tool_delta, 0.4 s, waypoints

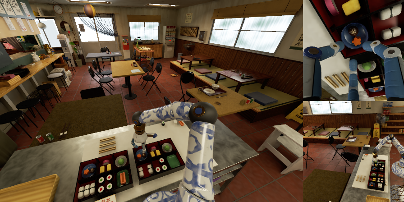R -68 670 470, 0 100 1, -55 1 -84, 42, tips 0 -29 147, 25 15 147, -25 14 146. Base. Camera 1598, 0 55 84, 100 0 0

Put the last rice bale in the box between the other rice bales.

R500499500500500500499t500501500i500500500m500500500 B500498500
